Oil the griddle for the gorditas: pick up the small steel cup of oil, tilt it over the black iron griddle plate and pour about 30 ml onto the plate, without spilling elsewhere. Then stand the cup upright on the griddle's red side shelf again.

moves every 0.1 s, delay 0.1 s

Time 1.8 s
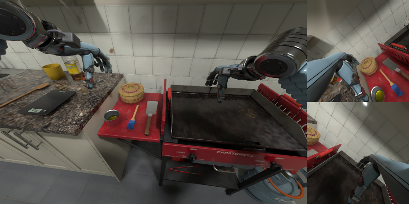C538 R566560346500600500511500599108t516523626i525655627m507655627r489656622l472656603e613553268 L450542343500600500489500401108t516477626i525345627m506345627r489344622l472344603e387538280

hold
R501499499 L499502500
R503498499 L497505500501500499500
R506497499 L494512501502500498500
R510496499 L490519502503500498500
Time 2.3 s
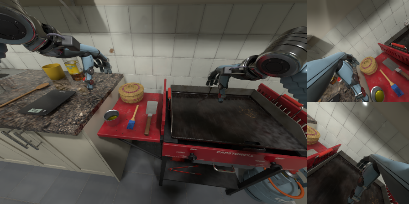C539 R568558343500600500511500599108t516523626i525655627m507655627r489656622l472656603e615552265 L449544340501600501489501401108t516477626i525345627m506345627r489344622l472344603e386539273

R513495498 L486527502504500497500
R516494497 L483534502504500496500
R518493497 L481540503505500496500
R520492498 L479544504506499496500
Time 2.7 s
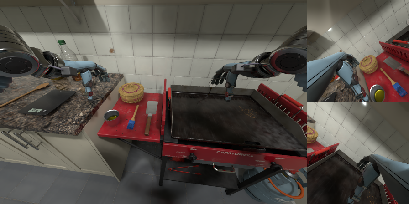C538 R575556345500600500511500599108t516523626i525655627m507655627r489656622l472656603e617552263 L442559345507599508488509401108t516477626i525345627m506345627r489344622l472344603e381555265

R519493498 L480545502506499496500
R519493498 L482543502505499496500
R517493498 L486538502504499496500
R514494498 L489531501503499497500
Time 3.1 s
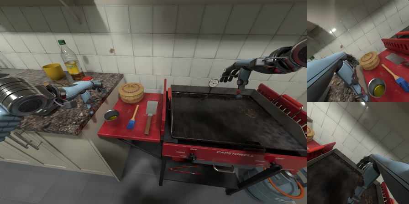C538 R583553344500600500511500599108t516523626i525655627m507655627r489656622l472656603e619550258 L434578347514598516490518402108t516477626i525345627m506345627r489344622l472344603e383575249

R510496498 L493523500502499498500
R507497499 L496514500502499499500
R504499500 L498507500
hold
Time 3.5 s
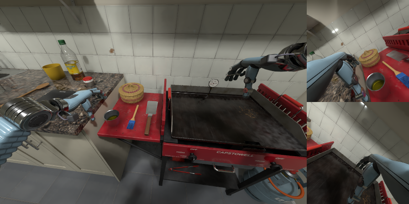C538 R586552344500600500511500599108t516523626i525655627m507655627r489656622l472656603e620549257 L432585347515597520492521403108t516477626i525345627m506345627r489344622l472344603e385581243

R500500499
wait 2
L500500500
hold
L502502500
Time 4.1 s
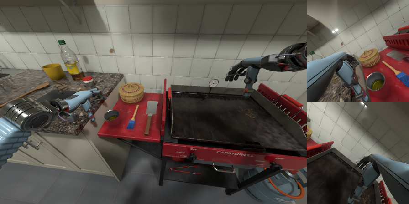C538 R586552343500600500511500599108t516523626i525655627m507655627r489656622l472656603e620549256 L432585347515597519492521403108t516477626i525345627m506345627r489344622l472344603e385581243

L504506500
L507511501
L510517502
L512523502
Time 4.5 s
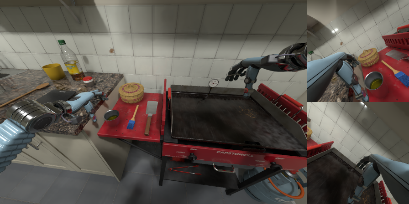C538 R586552343500600500511500599108t516523626i525655627m507655627r489656622l472656603e620549256 L434589347515597519492521403108t516477626i525345627m506345627r489344622l472344603e387584244

L513528503
L512530504
L510530505
L507526504
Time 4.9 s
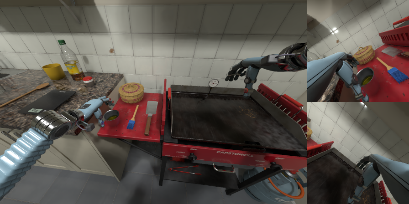C538 R586552343500600500511500599108t516523626i525655627m507655627r489656622l472656603e620549256 L440601349515597519492521403108t516477626i525345627m506345627r489344622l472344603e393592243

L505520503t500499500r500503500l500502501
L502513502t500496501i500503501m500502500
L501507501t500498500i500501500m500501500l500501501
Lt500495501i500504501m500503500
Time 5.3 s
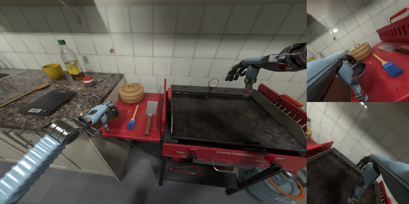C538 R586552343500600500511500599108t516523626i525655627m507655627r489656622l472656603e620549256 L442609351515597519492521403108t516475627i525346628m506346627r489347622l472346604e395596242

Lt500501500i500500499m500501500
Lt500496501i500504501m500503501r500504500l500501501
Lt500496499i500505499m500506500r500506500l500502502
Lt500494502i500512500m500512500r500512500l500510502
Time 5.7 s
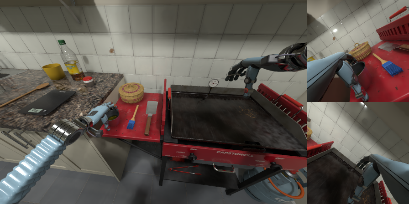C538 R586552343500600500511500599108t516523626i525655627m507655627r489656622l472656603e620549256 L442610351515597519492521403108t516473627i525349628m506348628r489349622l472346605e395596242

Lt500492500i500511499m500511499r500512500l500511501
L500500500t500488500i500512500m500512500r500512500l500511499
Lt500489499i500499500m500505500r500505500l500508498
Li500497500m500505500r500504500l500504499
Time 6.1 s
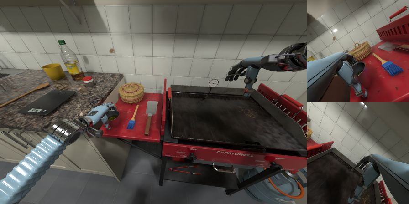C538 R586552343500600500511500599108t516523626i525655627m507655627r489656622l472656603e620549256 L442610351515597519492521403083t516461628i525363627m506362627r489363622l472359606e395596242

Lm500503500l500503500
Lt500499500i500504500m500502500r500503500l500502500
Lt500498502i500511501m500507500
Lt500490503i499516502m500510500
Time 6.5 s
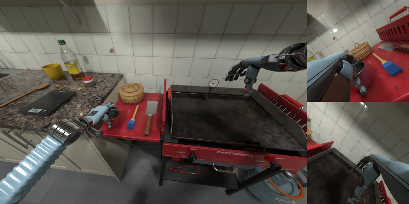C538 R586552343500600500511500599108t516523626i525655627m507655627r489656622l472656603e620549256 L442610351515597519492521403084t516460628i525358627m506361627r489366622l473363606e395596242

Lt500487502i499514502
Lm500508500r500502500l500501500
Lt500489499i499511501m500508500
hold
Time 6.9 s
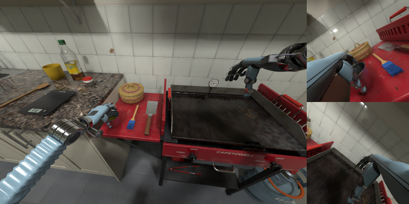C538 R586552343500600500511500599108t516523626i525655627m507655627r489656622l472656603e620549256 L442610351515597519492521403073t516455631i525366628m506366627r489368622l473365606e395596242

hold
L500497500
L500493500
L500485500r500503500
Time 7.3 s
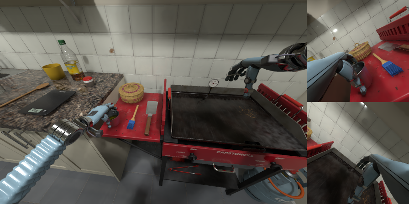C538 R586552343500600500511500599108t516523626i525655627m507655627r489656622l472656603e620549256 L442609351515597519492521403078t516458629i525363628m506363628r489369622l473366606e395595242

L501476500
L504467501500502500500
L510459503500503500500
L519456506500505500500
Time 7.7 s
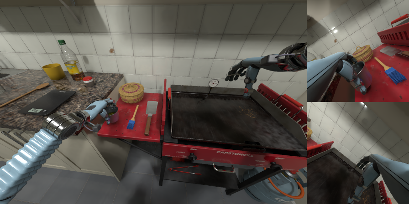C538 R586552343500600500511500599108t516523626i525655627m507655627r489656622l472656603e620549256 L443597351516597519490521403078t516458629i525363628m506363628r489369622l473366606e392590250

L527457509501508500500
L533460511501509500500
L536462512501509500500
L539465512501509500500
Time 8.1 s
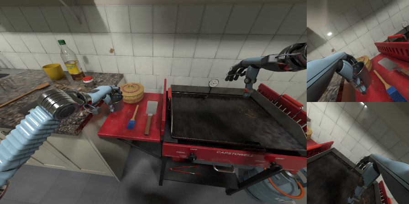C539 R586551341500600500511500599108t516523626i525655627m507655627r489656622l472656603e621548254 L454580351517597518481521404078t516458629i525363628m506363628r489369622l473366606e393582260

L542468512501509500500
L545473513501508500500
L548478514501507501500
L550483513502506502500
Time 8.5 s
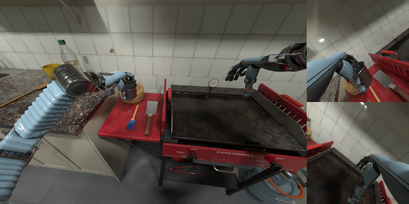C538 R586552343500600500511500599108t516523626i525655627m507655627r489656622l472656603e620549256 L475566361519597516467521408078t516458629i525363628m506363628r489369622l473366606e403574289

L551487513502506502500
L552491513502505502500
L553495513502504502500
L553497513502503502500
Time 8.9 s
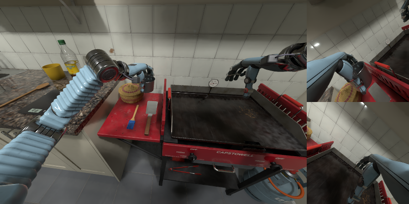C539 R586551341500600500511500599108t516523626i525655627m507655627r489656622l472656603e621548254 L498560364516597516459521411078t516458629i525363628m506363628r489369622l473366606e421568300

L553498513502503502500
L553498513503503502500
L553499512503503502500
L553502512503503503500
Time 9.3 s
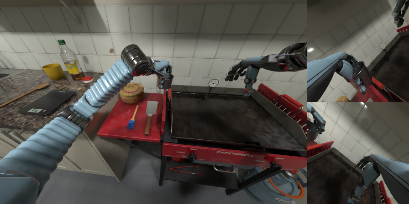C539 R586551341500600500511500599108t516523626i525655627m507655627r489656622l472656603e621548254 L521559370512598518454521414078t516458629i525363628m506363628r489369622l473366606e440564308

L553506513504503505500
L551514512506503508500
L549522511508503511500
L543530509509503513500
